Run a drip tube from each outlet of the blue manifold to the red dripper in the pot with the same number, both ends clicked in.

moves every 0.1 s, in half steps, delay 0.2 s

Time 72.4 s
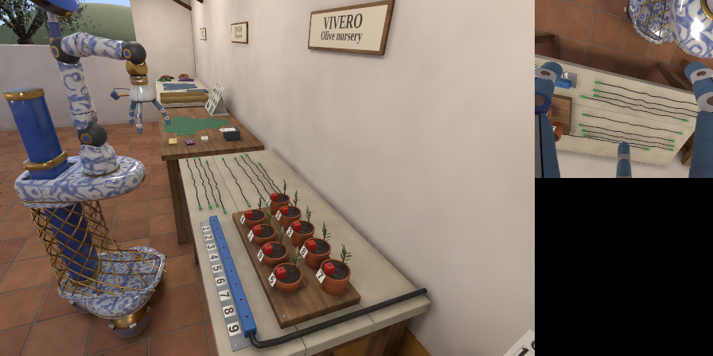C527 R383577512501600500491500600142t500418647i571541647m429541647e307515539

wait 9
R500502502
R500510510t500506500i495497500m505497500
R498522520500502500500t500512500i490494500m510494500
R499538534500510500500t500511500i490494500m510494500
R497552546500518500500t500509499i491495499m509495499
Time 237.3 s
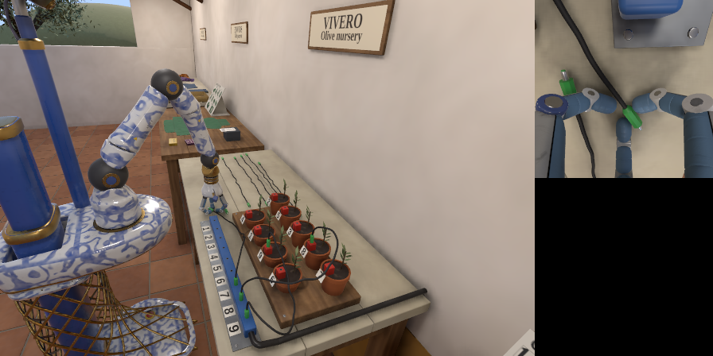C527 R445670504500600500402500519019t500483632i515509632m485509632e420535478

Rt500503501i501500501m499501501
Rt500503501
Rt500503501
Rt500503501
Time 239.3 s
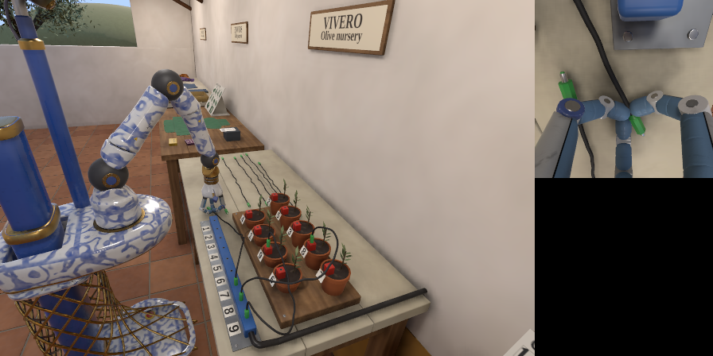C527 R445671504500600500402500519002t500499630i512509630m490505629e421535479

Ri487490491
hold
R499502502
R499488502
R497468501
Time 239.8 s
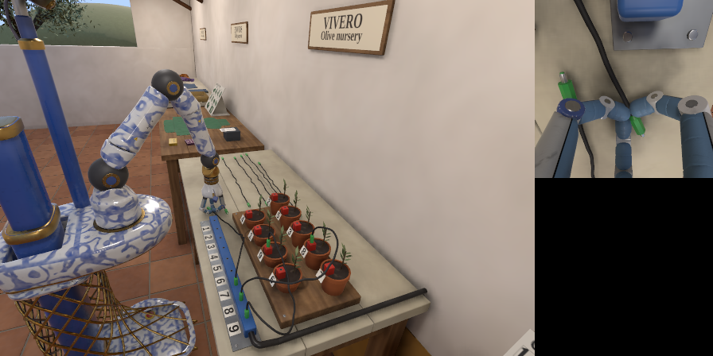C527 R445670504500600500402500519002t500499630i512509630m490505629e421535479

R494440498t500510493i486490490m511494492
R491414495
R484396492
R478386485m512494491
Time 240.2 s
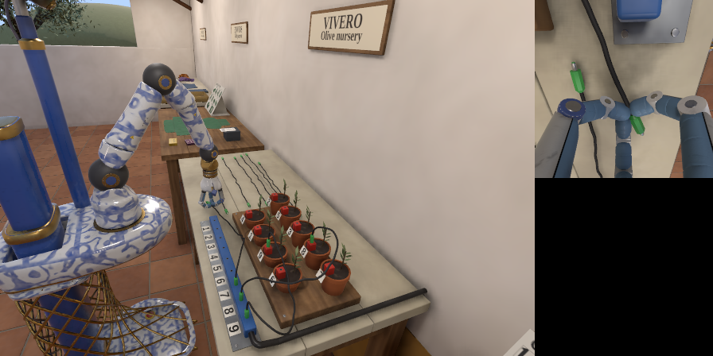C527 R444658503501600500402501519002t500499631i512509631m490505630e413528471

R480384475
R486384463
R497388452498502499500
R508394441496502499500
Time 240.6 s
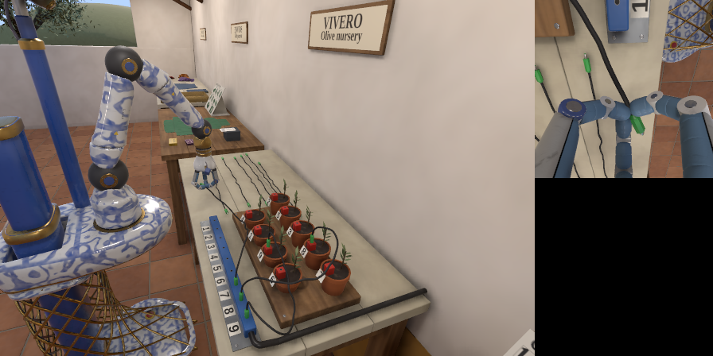C527 R440632498501600500402501519002t500500631i512509631m490505630e393517457

R518404430493502495500
R529412423490502492500
R536418417486502491500
R540422412485502488500
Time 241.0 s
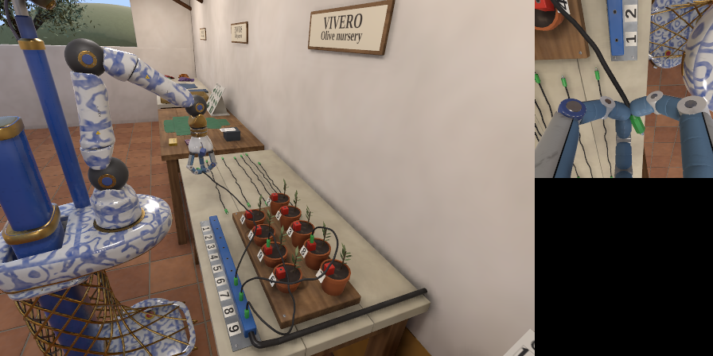C527 R443611483506600496402507520002t500500631i512509631m490505630e376515448

R542426411486502486500t500510492
R545430410484502485500
R552438408482502485500
R559446407483504483500
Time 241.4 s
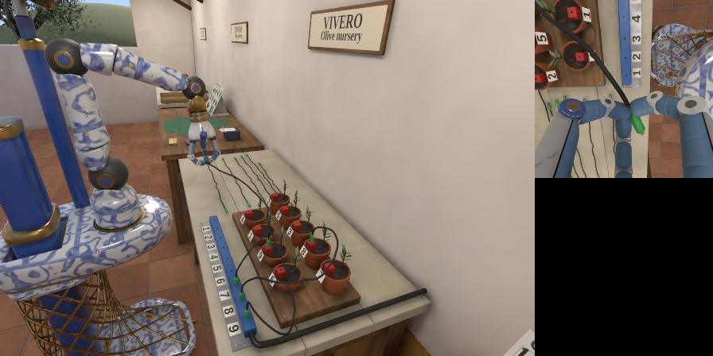C527 R452594463516598486404518520002t500500631i512509631m490505630e368515445

R563454406485504484500
R569464404485502484500
R573476404483502483500
R577484405483502483500
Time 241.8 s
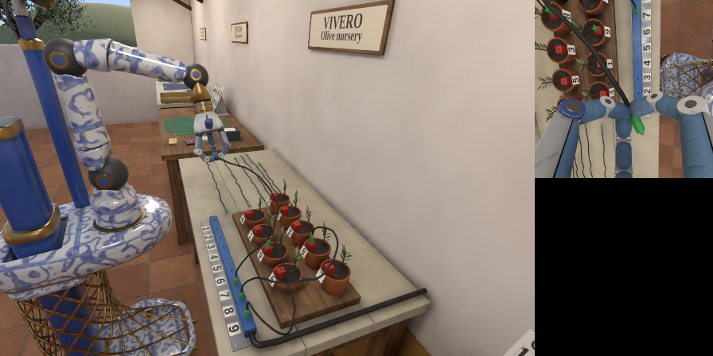C527 R466583442527593476407532520002t500500631i512509631m490505630e370515445

R581490407483502483500
R582496407483502483500
R582498407483502483500
R582500407483502483500
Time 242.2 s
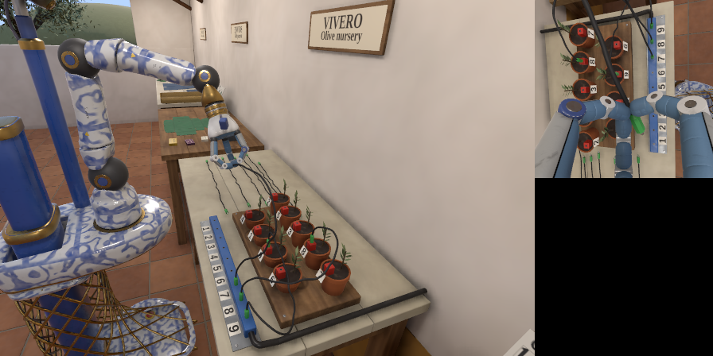C527 R483581421537586465412544516002t500500631i512509631m490505630e381515446

R584500408483502483500
R584500408483502483500
R585504411483502483500
R590512416483502483500
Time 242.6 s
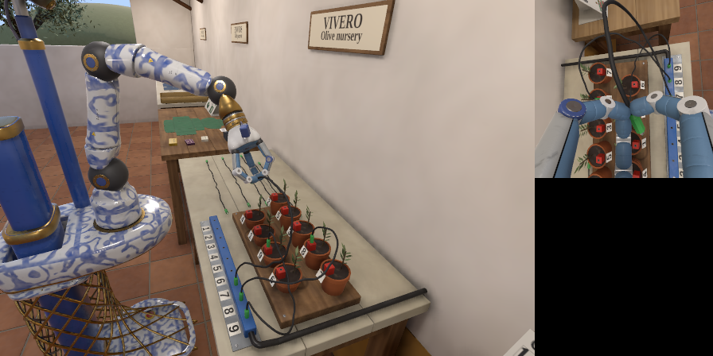C527 R502580401545577455418555512002t500500631i512509631m490505630e396517445

R595528429483502483500
R600544444483500483500
R600562467483500483500
R595576491482500485500
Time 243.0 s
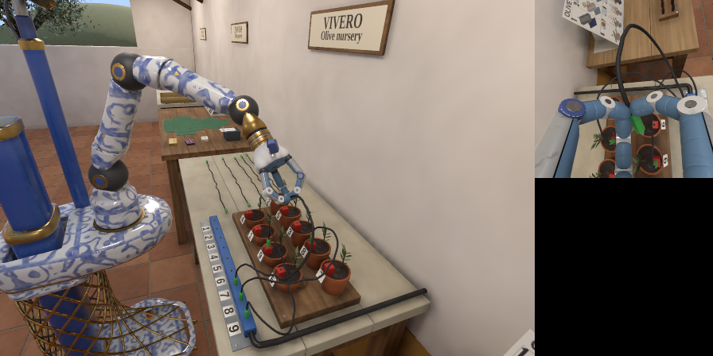C527 R522585385552566446425565507002t500500631i512509631m490505630e415525444

R588584510484500485500
R583588523488500487500e591584560
R579590530491500490500e584590555
R572588530e572590540
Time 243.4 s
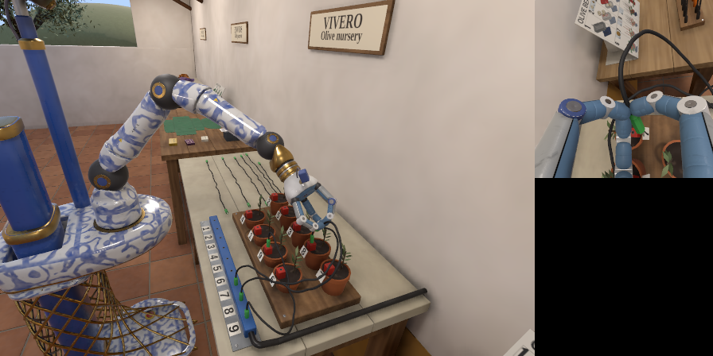C527 R542603385557555439431572501002t500500631i512509631m490505630e436540452

R555580523495498496500e556580528
R537570516e540566519
R518554509
R507538503
